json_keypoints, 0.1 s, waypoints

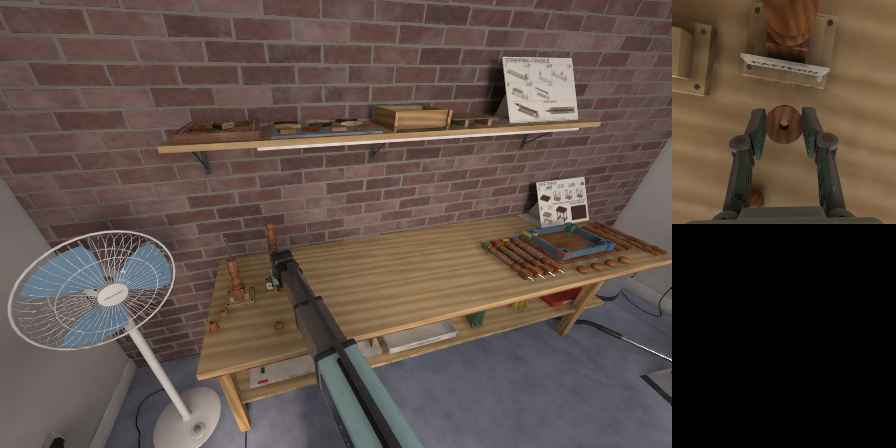R 882 170 91, 43 9 -90, 21 -98 0, 35. Base. Camera 42 147 872, 83 -22 -51, -26 -97 0
{"arm": {"points": [831.2, 159.3, 199.4, 876.8, 197.3, 91.5, 888.2, 143.0, 91.5]}, "base": [0.0, 0.0, 0.000]}

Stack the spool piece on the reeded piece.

{"arm": {"points": [840.0, 186.7, 260.4, 887.3, 219.3, 152.5, 896.0, 174.1, 152.5]}, "base": [-0.5, 0.0, 0.000]}
